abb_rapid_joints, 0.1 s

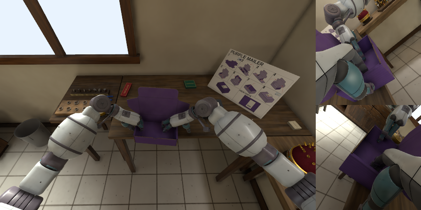R joints 34 39 -40 105 67 -68 -51, 556 -111 21, 11 -1 -99, 7 100 -1, 119, tips 22 -14 152, 30 130 153, 7 129 154. L joints 27 33 -25 103 78 -78 -68, 547 117 48, 8 -19 -98, 8 98 -18, 4, tips 21 -41 152, 24 -77 154, 9 -54 84. Torso joints 550. Base. Head 0 49. Camera 129 0 728, 66 0 -75, 0 -100 0
T_ROB_R: MoveAbsJ [33.8,38.7,-39.6,105.4,67.2,-67.8,-50.5], vmax, fine, tool0;
T_ROB_R: g_MoveTo 119.0;
T_ROB_R: Set_thumb [21.9,-13.7,151.8];
T_ROB_R: Set_index [30.0,129.8,153.2];
T_ROB_R: Set_middle [6.7,128.9,153.8];
T_ROB_L: MoveAbsJ [27.4,32.7,-24.5,102.8,78.3,-78.3,-67.6], vmax, fine, tool0;
T_ROB_L: g_MoveTo 4.0;
T_ROB_L: Set_thumb [21.4,-41.4,152.0];
T_ROB_L: Set_index [24.1,-77.2,154.0];
T_ROB_L: Set_middle [8.6,-54.3,84.3];
Set_torso [550.3];
Set_base [0.0,0.0,0.0];
Set_head [-0.1,48.6];

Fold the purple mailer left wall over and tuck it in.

T_ROB_R: MoveAbsJ [34.5,38.2,-40.6,104.9,65.5,-68.8,-49.4], vmax, fine, tool0;
T_ROB_R: Set_thumb [21.8,-14.0,152.3];
T_ROB_R: Set_index [29.6,130.7,153.1];
T_ROB_R: Set_middle [4.9,132.3,154.7];
T_ROB_L: MoveAbsJ [27.6,32.6,-24.7,102.9,78.0,-78.4,-67.3], vmax, fine, tool0;
T_ROB_L: g_MoveTo 0.0;
T_ROB_L: Set_thumb [24.4,-57.9,147.0];
T_ROB_L: Set_index [26.1,-63.2,149.9];
T_ROB_L: Set_middle [8.5,-54.3,83.6];
Set_torso [549.3];
Set_base [-0.1,0.0,0.0];
